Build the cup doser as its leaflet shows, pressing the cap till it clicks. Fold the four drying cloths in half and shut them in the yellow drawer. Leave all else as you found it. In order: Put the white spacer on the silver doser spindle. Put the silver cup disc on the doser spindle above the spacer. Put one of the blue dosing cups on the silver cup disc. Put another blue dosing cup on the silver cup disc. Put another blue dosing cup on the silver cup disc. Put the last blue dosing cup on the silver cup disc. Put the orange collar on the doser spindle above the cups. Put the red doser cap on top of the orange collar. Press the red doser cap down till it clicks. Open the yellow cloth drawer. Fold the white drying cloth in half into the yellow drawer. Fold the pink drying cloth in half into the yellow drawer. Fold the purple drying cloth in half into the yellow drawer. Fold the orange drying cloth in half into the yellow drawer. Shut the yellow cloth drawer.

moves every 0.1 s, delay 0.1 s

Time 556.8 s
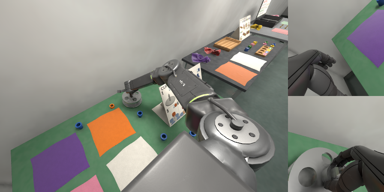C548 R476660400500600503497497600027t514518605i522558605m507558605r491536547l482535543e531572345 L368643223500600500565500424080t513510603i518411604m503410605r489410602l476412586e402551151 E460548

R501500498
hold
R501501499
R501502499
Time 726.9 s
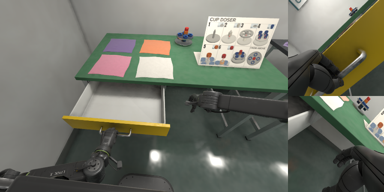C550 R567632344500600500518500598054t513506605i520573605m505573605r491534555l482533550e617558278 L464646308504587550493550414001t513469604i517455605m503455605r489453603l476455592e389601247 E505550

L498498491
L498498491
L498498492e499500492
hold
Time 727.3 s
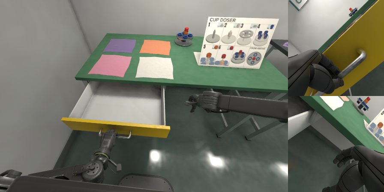C550 R567632345500600500518500598054t513506605i520573605m505573605r491534555l482533550e617558278 L464646305504587550493550414001t513469604i517455605m503455605r489453603l476455592e389601245 E505550

hold
hold
hold
L499500499500500500500
hold
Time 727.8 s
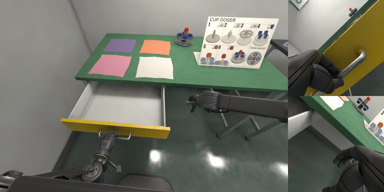C550 R567632345500600500518500598054t513506605i520573605m505573605r491534555l482533550e617558278 L464646304504587550493550414001t513469604i517455605m503455605r489453603l476455592e389601243 E505550

hold
L499499499
Lt502472485i499514493m501505497l501504498
Lt500487496i500506498m500502499r500502499l501502499
Lt500501500i501500500m499500500r500499500l500499500
Lt500501500i500499500m500499500
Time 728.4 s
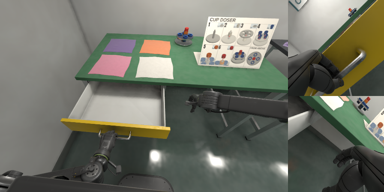C550 R567632345500600500518500598054t513506605i520573605m505573605r491534555l482533550e617558278 L464646304503587550492550414001t513469604i517455605m504455605r489453603l476455591e389601243 E505550

Lt500501500i500499500m500498500r500498500l500498500
Lt500501499i499498499m500498499r500498500l500497500
Lt500503499i500495499m500495499r500495500l500497500
Lt500510500i500488499m500490500r500491499l500490500
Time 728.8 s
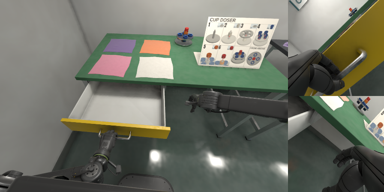C550 R567632345500600500518500598054t513506605i520573605m505573605r491534555l482533550e617558278 L464646304504587550493550414007t513472604i517452605m503452605r489450603l477452592e389601243 E505550

Lt500514500i500485500m500486500r500486499l500487501
Lt500511501i500488501m500488501r500490500l499489501
Lm500493500r500494500l500490500
hold
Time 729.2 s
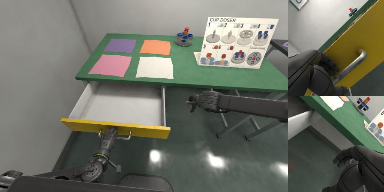C550 R567632345500600500518500598054t513506605i520573605m505573605r491534555l482533550e617558278 L464646304504587550493550414035t513485604i517437605m503437605r489437602l476438593e389601243 E505550

hold
Li501500500
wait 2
R500498499 L500498499
R500493499e500494500 L500494499e500494500
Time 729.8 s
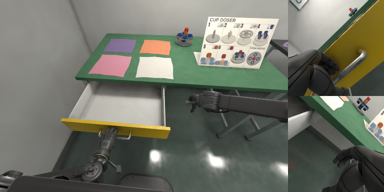C550 R567632345500600500518500598054t513506605i520573605m505573605r491534555l482533550e617558278 L464646304504587550493550414037t513486605i518436606m503436605r489436602l477434592e389601243 E505550

R500485499e500486500 L500486499e500486500
R500476499e500478500 L500477499e500478501
R500469499e500472500 L500469499e499473501
R500467499e500471500 L500467499e499472501
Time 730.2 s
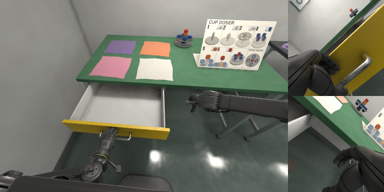C550 R567632345500600500518500598054t513506605i520573605m505573605r491534555l482533550e618559278 L464646304504587550493550414037t513486605i518436606m503436605r489436602l477434592e389602243 E505550

R500469500e500472500 L500470500e500472500
R500470500e500472500 L500470500e500472500
R500472499e500472501 L500472499e500472500
R500472499e500472501 L500472499e500472500
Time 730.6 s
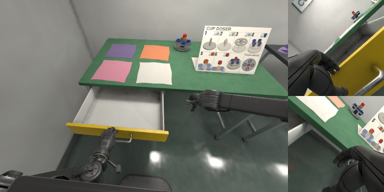C550 R567630345500600500518500598054t513506605i520573605m505573605r491534555l482533550e618557278 L464645304504587550493550414037t513486605i518436606m503436605r489436602l477433592e389601243 E505550

R500472499e500472501 L500473499e500472500
R500474499e499473501 L500474499e501472500
R499479499e499476502 L500480499e501475500
L500488499
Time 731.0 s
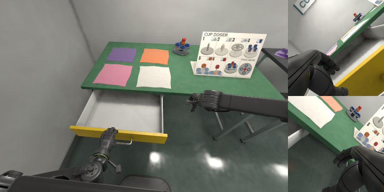C550 R567631345500600500518500598054t513506605i520573605m505573605r491534555l482533550e618558278 L464645304504587550493550414037t513486605i518436606m503436605r489436602l477433592e389602243 E505550

hold
R500498499
hold
hold
Rt500499500i500501500
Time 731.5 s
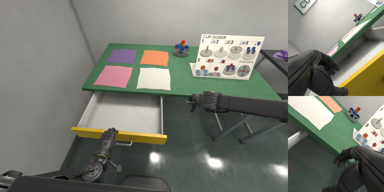C550 R567632345500600500518500598054t513506605i520573605m505573605r491534555l482533550e617558278 L464646304504587550493550414037t513486605i518436606m503436605r489436602l477433592e389601243 E505550

Rt500496500i499505501m500503500r500499504l500500501
Rt500490500i499509501m499508501r500501521l501498512
Rt500487499i498513499m498513500r498523542l499508532
Rt500488499m498513500r497552540l494534539
Ri499506498r497550523l493554522
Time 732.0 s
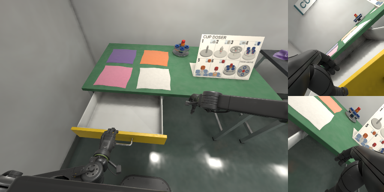C550 R567632345500600500518500598077t513494604i518585605m504583606r490544591l482534575e617558278 L464646304504587550493550414037t513486605i518436606m503436605r489436602l477433592e389601243 E505550

Rr500530504l494544503
Rr501513498l499523494
Ri500501500l501508496
Rl501503498
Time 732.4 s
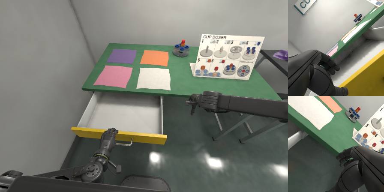C550 R567632345500600500518500598081t512490603i518589604m503589605r489586603l475585588e617558278 L464646304504587550493550414037t513486605i518436606m503436605r489436602l477433592e389601243 E505550

hold
Rr500501500
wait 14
R497500502t500506501i500494501m500498499r500497500l500499501 L502496506499500500500t500502500i500498500m500498500r500498500l500498500
R493501505500499500500t500512501i500488501m500493500r500492500l500495503 L505492515497500500500t500506500i500494500m500493500r500493500l500494500
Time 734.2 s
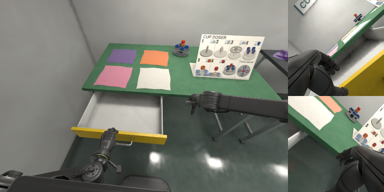C550 R567632345500600500518500598081t513490603i518589604m503589605r489590602l476588586e617558278 L464646304504587550493550414037t513486605i518436606m503436605r489436602l477433592e389601243 E505550

R487502510t500515501i500485501m500488500r500488500l500491504 L508487527495500500500m500494500
R483503514500498500500t500512500i500488500m500487500r500488500l501491504 L512484537493500500500
R479503518500498500500t500505500i500495500m500489500r500489500l501492503 L515483546491500501500
R477504520500498500500t500503500i500497500m500495500r500495500l500494502 L518485552489500501500e522514543
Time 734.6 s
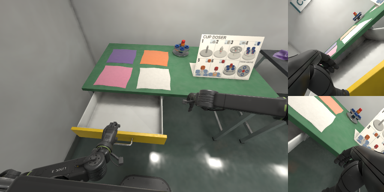C550 R564633348500600500517500598058t513505605i518573605m503577605r489578602l477579590e615558282 L466643312503589546493546411049t513491605i518430606m503430605r489429602l477428592e391603248 E505550

R475504521501498500500t500504500m500501500r500497500 L519488555488500501500e526513548
R474504521501497500500t500502500i500499500m500499500 L520491557488500501500e529511550
R474504521501497500500m500498500l500499500 L520493557488500501500e532508549
R475504521500497500500t500499500r500499500 L521494557488500501500e534505549
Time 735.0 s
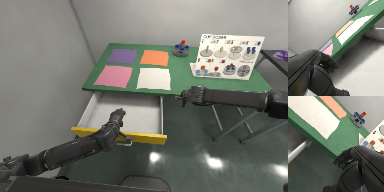C550 R556634354500600500515500599051t513509604i518571605m503573605r490572602l477574592e608560289 L472640329502594533493533406049t513492605i518430606m503429605r489429602l477427592e399608262 E505550

R475504521 L521495558488500500500e537501549
R474504521501497500500 L522496558488500500500e539497549
R474504521 L522497559488500500500
R474504520501497500500 L522497558488500501500
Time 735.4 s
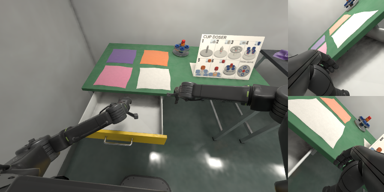C550 R547636362500600500512500599050t513508604i518571605m503571605r490571602l477573592e600561296 L478639348501598520493520402049t513492605i518430606m503429605r489429602l477427592e410609278 E505550

R476504519 L521497555489500501500
R478503517500498501500 L519497550490500501500
R482502514500498501500 L516498541492500500500
R487501511 L512499531494500500500
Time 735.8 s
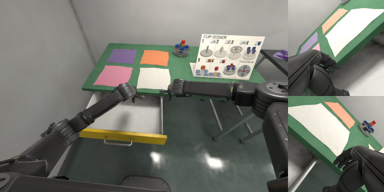C550 R539638368500600500509500600050t513508604i518571605m503571605r490571602l477573592e591563300 L485638366500600506492506400049t513492605i518430606m503429605r489429602l477427592e424605293 E505550

R492500506501499500500 L506499519
R496500502
L500500502
hold
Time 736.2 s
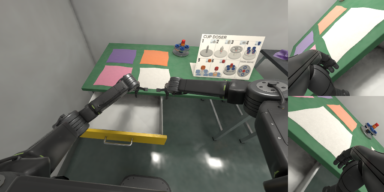C550 R536638371500600500508500600050t513508604i518571605m503571605r490571602l477573592e587564302 L488638375500600500492500400049t513492605i518430606m503429605r489429602l477427592e432602298 E505550

hold
hold
hold
L500499499e496491506
